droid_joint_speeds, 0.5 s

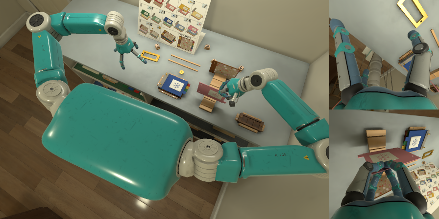R joints 60 88 -60 120 111 -62 1, 390 -283 141, 4 45 -89, 76 56 32, 2, tips 0 -7 123, 7 0 123, 0 8 123, -8 0 123. L joints 81 63 -67 119 -87 89 68, 406 215 163, 5 -1 -100, 100 -9 5, 124, tips 0 69 123, 92 0 112, 0 -68 123, -96 0 109. Torso joints 414. Base. Camera -12 -202 845, 29 19 -94, 38 -92 -6

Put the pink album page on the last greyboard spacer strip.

[0.55, -0.70, -0.05, -0.48, 0.31, -0.54, 0.54, 1.00, 0.000, 0.000, 0.000, 0.000, 0.000, 0.000, 0.000, 0.000, 0.000, 0.000, 0.000, 0.000, 0.33, -0.58, -0.06, 0.29, -0.57, 0.10, 0.92, 0.02, 0.000, 0.000, 0.000, 0.000, 0.000, 0.000, 0.000, 0.000, 0.000, 0.000, 0.000, 0.000, -0.002, 0.000, 0.000, 0.000]
